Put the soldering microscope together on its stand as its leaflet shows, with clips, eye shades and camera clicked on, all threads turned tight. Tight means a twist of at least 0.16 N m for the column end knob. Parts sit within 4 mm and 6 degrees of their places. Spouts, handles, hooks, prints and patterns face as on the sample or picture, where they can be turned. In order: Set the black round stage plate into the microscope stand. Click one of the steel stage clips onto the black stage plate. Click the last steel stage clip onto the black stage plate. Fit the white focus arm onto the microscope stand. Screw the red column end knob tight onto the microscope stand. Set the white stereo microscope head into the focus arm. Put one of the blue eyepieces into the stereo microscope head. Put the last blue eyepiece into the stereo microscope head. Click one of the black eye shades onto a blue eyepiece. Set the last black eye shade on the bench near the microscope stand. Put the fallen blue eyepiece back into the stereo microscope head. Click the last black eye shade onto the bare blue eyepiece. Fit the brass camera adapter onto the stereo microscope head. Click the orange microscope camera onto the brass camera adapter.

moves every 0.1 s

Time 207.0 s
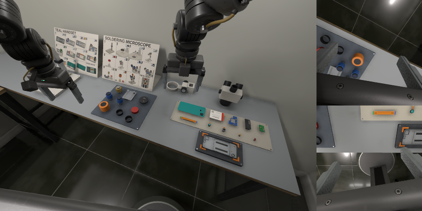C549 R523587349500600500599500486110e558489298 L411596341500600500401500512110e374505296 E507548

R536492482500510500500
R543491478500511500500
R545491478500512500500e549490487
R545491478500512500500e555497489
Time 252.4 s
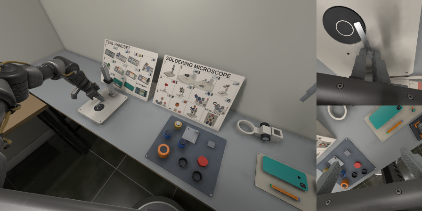C549 R613570305500600500555500416110e639498250 L413653398531594518450500587012e389562327 E507548

L500509500
L500510500
hold
hold
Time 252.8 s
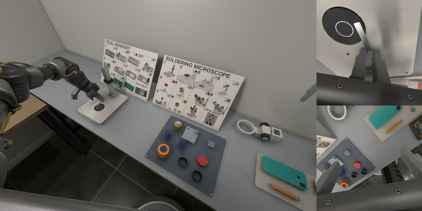C548 R612570305500600500555500416110e639498250 L412653398531593518450500587012e389563327 E507548

hold
L500505500
L500502500499501501512
L500501500
hold
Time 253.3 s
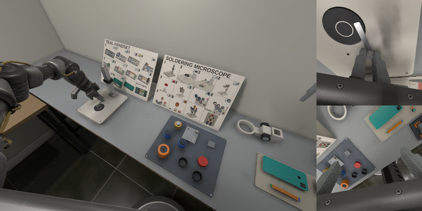C549 R613570305500600500555500416110e640498249 L413653397530594517450500587017e389562327 E507548

hold
hold
hold
hold
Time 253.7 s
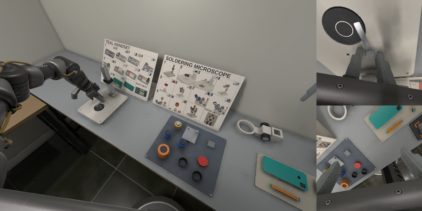C549 R613570305500600500555500416110e640498249 L413653397530594517451500587024e390562327 E507548

L500488500
L502476498500499499506
L510462492501498499500
L521458482501497499500e476471484
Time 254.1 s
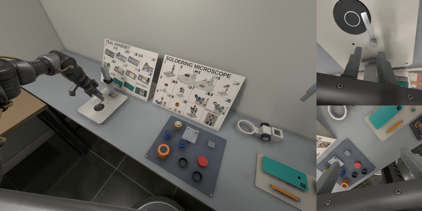C549 R613570305500600500555500416110e640498249 L414646396530594518450500586028e386558325 E507548

L532460473501497499500e475473482
L539468466501497499500e476482482
L545477463501498498500e483491486
L547482463501497498500
